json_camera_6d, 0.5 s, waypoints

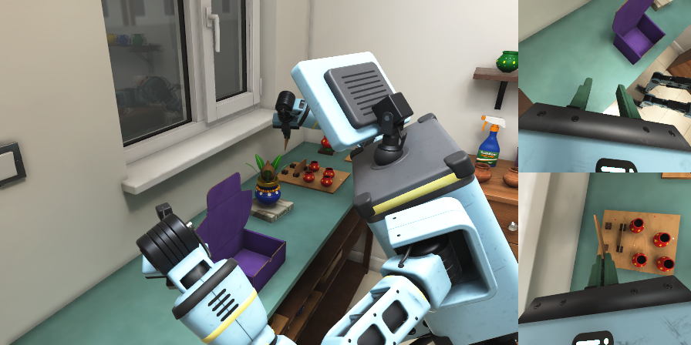R 123 -162 1681, 9 54 84, 98 8 -16, 2. L -152 199 765, -7 44 90, 99 -4 10, 44. Base. Camera 752, 0 -92 -40
{"right": {"position": [0.123, -0.162, 1.681], "rotation": [0.150, -0.838, 0.524, 0.984, 0.076, -0.160], "gripper": 0.002}, "left": {"position": [-0.152, 0.199, 0.765], "rotation": [-0.078, -0.897, 0.435, 0.995, -0.040, 0.097], "gripper": 0.044}, "base": [0.000, 0.000, 0.000]}

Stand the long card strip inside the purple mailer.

{"right": {"position": [0.075, -0.162, 1.502], "rotation": [-0.211, -0.852, 0.480, 0.965, -0.102, 0.242], "gripper": 0.000}, "left": {"position": [-0.152, 0.200, 0.765], "rotation": [-0.078, -0.897, 0.435, 0.994, -0.040, 0.097], "gripper": 0.044}, "base": [0.000, 0.000, 0.000]}
